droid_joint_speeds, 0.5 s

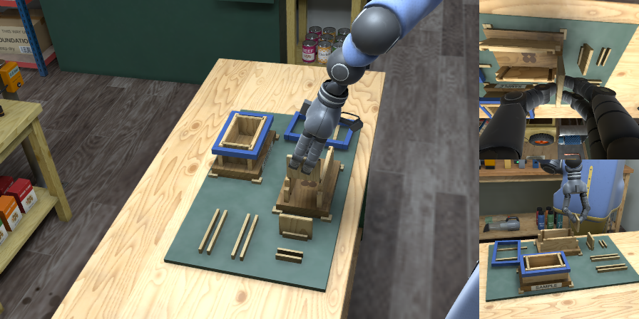R joints 134 16 -108 124 -53 14 78, 584 134 176, 24 23 -94, -59 81 5, 4, tips 0 -14 176, 15 12 178, -15 12 178. Torso joints 481. Base. Camera -163 812 993, 65 -44 -62, -60 -79 -7

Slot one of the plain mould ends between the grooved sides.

[-0.01, 0.06, -0.03, 0.00, 0.00, -0.01, -0.07, 1.00, 0.000, 0.000, 0.000, 0.000, 0.000, 0.000, 0.000, 0.000, 0.000, 0.002, 0.000, 0.000, 0.000]
